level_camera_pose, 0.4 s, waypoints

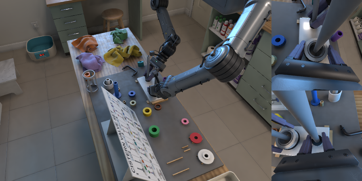R 53 856 918, -61 68 -41, -56 -1 83, 34. L 94 855 817, -11 68 73, 99 -1 16, 73. Base. Camera 1697, -2 73 68, 100 2 0
R513714480439568459444499583034 L524714454489568573599499516073 B500500500

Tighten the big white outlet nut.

R513714479430568481474500596024 L523714454512568572599500483064
